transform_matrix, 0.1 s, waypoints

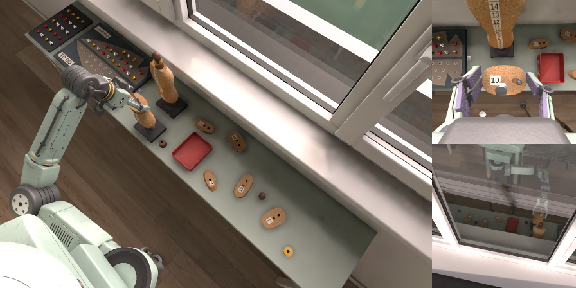R 559 442 215, 45 4 -89, 5 -100 -3, 85. Base. Camera 410 -127 1006, 27 30 -92, 71 -70 -2
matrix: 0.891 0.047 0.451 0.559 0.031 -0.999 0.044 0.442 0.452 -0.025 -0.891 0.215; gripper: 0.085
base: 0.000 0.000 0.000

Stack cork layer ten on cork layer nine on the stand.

matrix: 0.892 0.047 0.450 0.559 0.031 -0.999 0.043 0.442 0.451 -0.024 -0.892 0.206; gripper: 0.083
base: 0.001 0.000 0.001
